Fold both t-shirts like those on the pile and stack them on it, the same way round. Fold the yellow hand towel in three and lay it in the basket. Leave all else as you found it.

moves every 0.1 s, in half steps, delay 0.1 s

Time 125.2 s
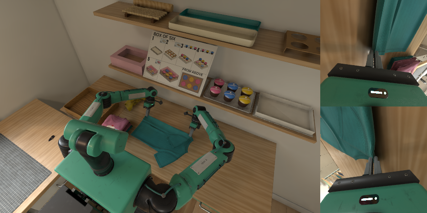C548 R557764407476588459545547576005e577688339 L472764458476588459455453424003e402695441

hold
hold
L500500500
hold
R501498498
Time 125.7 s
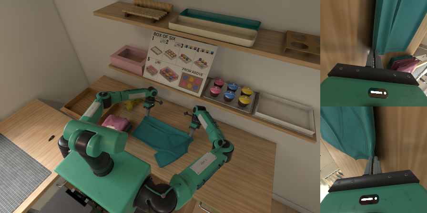C548 R557763407476588459545547576005e577688339 L472763457476588460455453424003e402695441

hold
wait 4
R501500503 L503500505
R506502508 L508502513
R508504513 L513504519
R508502513 L513502519
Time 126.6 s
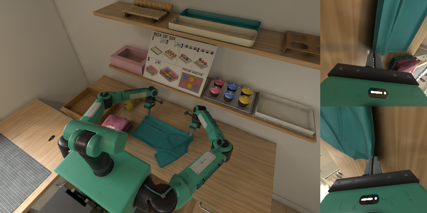C548 R558764409476588459545547576005e576688340 L474764459476588459455453424003e404695441

R506502513 L510502516
R505500510500500500507 L506500515500500500510
R504500508 L505500510500500500509
R503498505501500498514 L504498506500500500518
R503498503 L501498503
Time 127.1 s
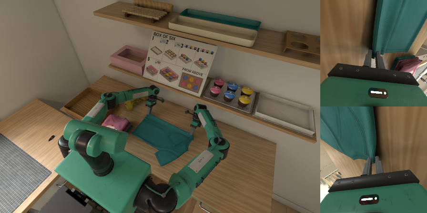C548 R560765412476588459545547576022e573689344 L476765464476588459455453424013e410696439

R503496503 L501498503503500499500
R506496508505500497500e492494512 L506498508505500497500
R510496516510500495500 L510496516510500495500
R513496523513500494500 L513496523511500493500
R515496526511500493500 L516496527511500493500e523490495
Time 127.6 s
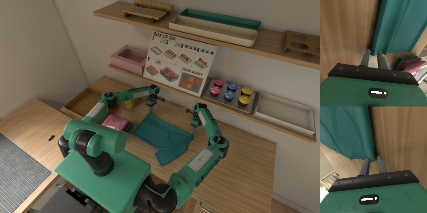C548 R562764415478591463546543578024e573688345 L478765467478590463454457422023e411695439

R513496523511500493500 L514494521511500493500
R510494516511500493504 L510492516513500494505
R502486501513500492500 L501486503515500492500
R491476489516500490500 L494476492516500490503
R485468476518500489500 L487466481516500489500
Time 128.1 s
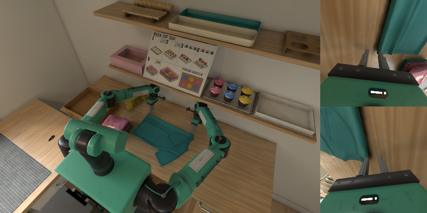C548 R564763419485595473548531582028e574686344 L481763471484595474452469418031e410692440

R477462469518500489504 L484462473516500489503
R473466466516500490500e532468456 L483466469516500489500
R472474463515500492500e527476458 L481474468516500490500e445480507
R469486460510500495500e521486463 L479486468511500493500
R466494457506500496500 L478492465
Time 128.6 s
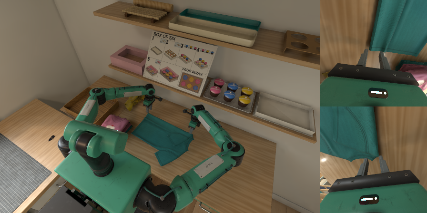C548 R558755412493599488550514585032e583678331 L476755464493599488450486415034e393688443

R459502453503500497500 L474502458503500499500
R452502448503500499500 L472502457503500499500
R446498442503500499500 L469498454503500497500
R440498438503500499500e513496475 L467498447503500499500
R435500434503500499500e509496478 L464498444503500499500e461506498
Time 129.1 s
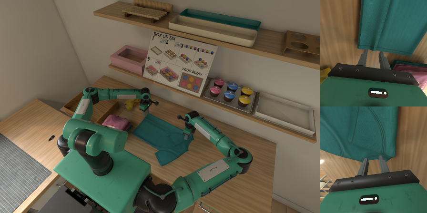C548 R547755398495600491551510586032e588677322 L470755453495600491449490414034e382686443

R434500434503500499500e509500480 L464500444503500499500e463502496
R430498432503500499500e506498483 L464496444503500497500e461492496
R428504430503500499500e504504489 L461502441503500499500e464504494
R430500431503500499500e503504492 L464500444503500499500e464502494
R432500433503500499500e501506498 L464502444503500499503
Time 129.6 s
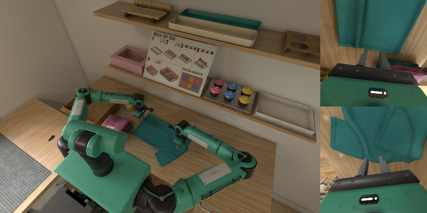C548 R529756381497600494551506586032e590676316 L461755439497600494449493414034e371686441

R433500436503500499500e499506504 L465500446503500499500
R434500438503500499500e497508509 L467500447503500499500
R439500442503500499500e496506513 L470500452503500499500
R446502446503500499500 L471502455503500499500
R454500455503500499500 L475498462503500497500
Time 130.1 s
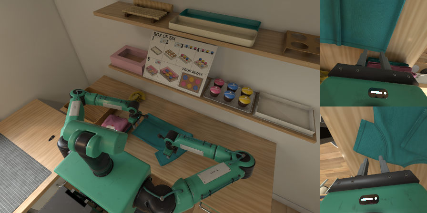C548 R513756365498600497551503586032e590678317 L452756425498600497449496414037e363687440

R459500459503500499500 L478500465503500497500
R465498467503500499500 L484500473503500499500
R474500477503500497500 L488498479503500499500
R487500487503500499500 L494498487503500499500
hold
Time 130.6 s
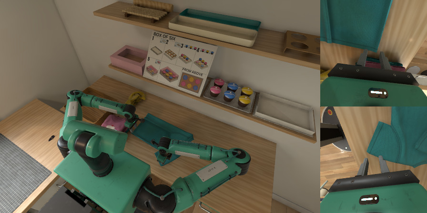C548 R504756357500600500551500586032e588680322 L448756418500600500449500414037e358687438

hold
hold
R496512501500500500503 L499512502
R492524506 L498526506
R489534509 L499536508
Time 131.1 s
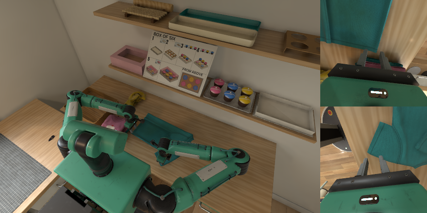C548 R503758357500600500551500586035e588681322 L448758419500600500449500414037e358688438

R489536507 L499536508
R492536506 L500534506
R492532504 L499530502
R497526501 L500524500
R499520497 L501520498
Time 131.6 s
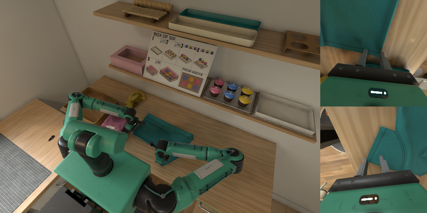C548 R501767359500600500551500586035e585687326 L448767421500600500449500414037e358692437

R501514498 L501514498
R498510499e499500504 L501510498
R498506499500500500497
L499502497
hold
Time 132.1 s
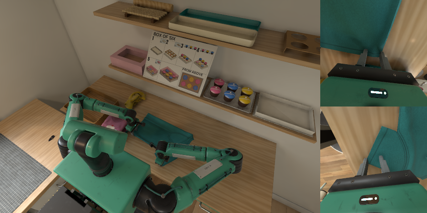C548 R501770359500600500551500586033e585689327 L448770421500600500449500414037e359694437

hold
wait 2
R501502498500500500497 L498502499500500500495
R502502501 L500502500
R503502503500500500493 L501500503500500500493
R503502503 L503500503
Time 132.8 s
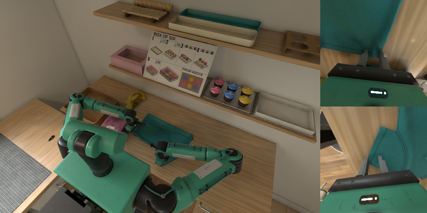C548 R501770359500600500551500586023e585689326 L448770421500600500449500414026e359694437

R503502503500500500496 L503502503500500500495
R505502504 L503502503
R505502504501500498495 L503500505500500500494
R503502503
R503502503500500500495 L501502504500500500495
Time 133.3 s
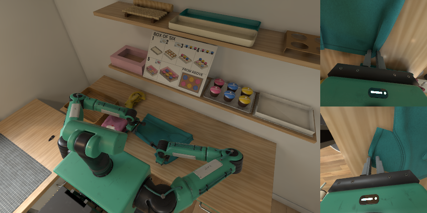C548 R502770360500600500551500586014e585689326 L449770422500600500449500414015e359694437

R503502505 L503502505
R503502503500502500497 L503500505500500500497
R503502503 L503500505
R504502506
R504502506 L503500503
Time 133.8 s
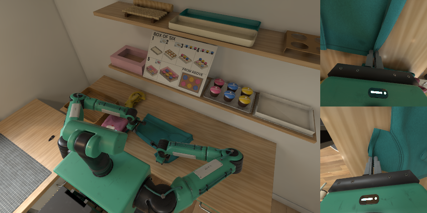C548 R503770361500600500551500586004e585688326 L450770423500600500449500414005e360694437

L503502503
R503502503
L499500502
R502502501
hold
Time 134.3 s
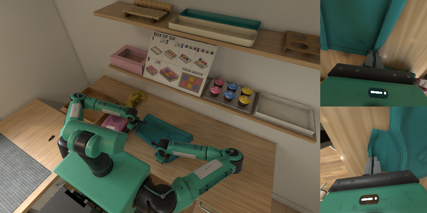C548 R503770362500600500551500586004e585688326 L450770424500600500449500414005e360694438

hold
R501492498 L500498500
R502482501 L500494500499500502500
R501472503500500500500 L500490500497500503500
R501468503497500501500 L501486498495500503495
R505464504 L501484498495500503500
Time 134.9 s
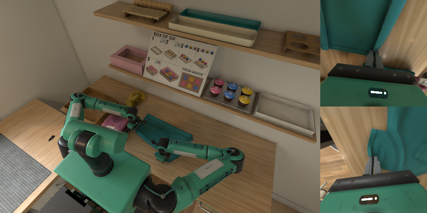C548 R504766363500600499551501586004e585686326 L450769424499600498449498414005e361693438

R508462509497500503500 L500484500494500504500
R510458514495498503500 L501484503492500506500e511488506
R514456521494500504500 L501484503489500507500
R518454529492500504500 L503484503489500507500
R524454535490500505500 L505482504487500508500
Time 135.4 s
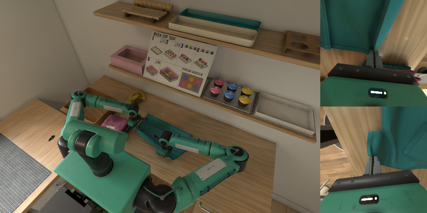C548 R506755367497600495551506586004e587680325 L450765425494599491449489415003e362691439

R529456545489500507500 L504482508487500508500
R533460553487500508500e498478506 L506484508484500510500e511498506
R537468559484500510500e493484515 L508486509484500510500e525498506
R542476564484500510500e489494522 L509488511482500511500e534498507
R543488567484500511500e486508529 L509492511482500511500
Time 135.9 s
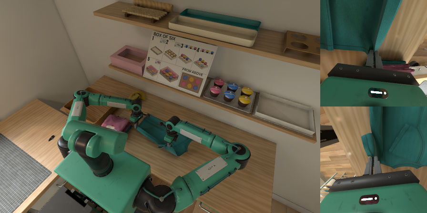C548 R514746381490598483550520584004e586674326 L452761428487597477451474417003e367690440

R544500565482500511500e482514534 L507496511481500513500
R541510562481500513500e475520544 L507500511484500511500
R535516558482500511500 L508500509484500511500
R530524548482500511500 L504504508484500511500
R527528540482500511500 L504506506484500511500
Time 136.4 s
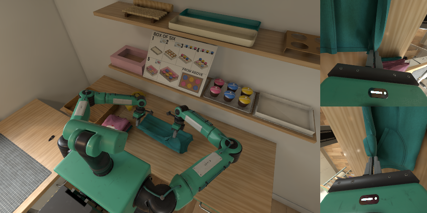C548 R525747398480592467547539579004e581677334 L454761431477590462454456423003e375691441

R521532532482500511500 L503506505484500510500
R516532527484500510500 L504506501485500508500
R513532517485500508500 L500506500487500506500
R509528511487500508500 L500506500489500507500
R504524508487500506500 L500504500492500506500
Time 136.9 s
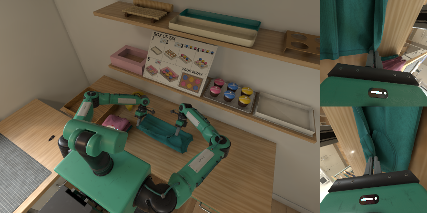C548 R530756405472583452542555572004e574686344 L455763432471582451458443429003e381694442

R503522505489500507500 L501504498492500506500
R501522503490500505500 L501504498492500506500
R503520499492500506500 L501504498492500504500
R501512498 L499502497495500503500
hold
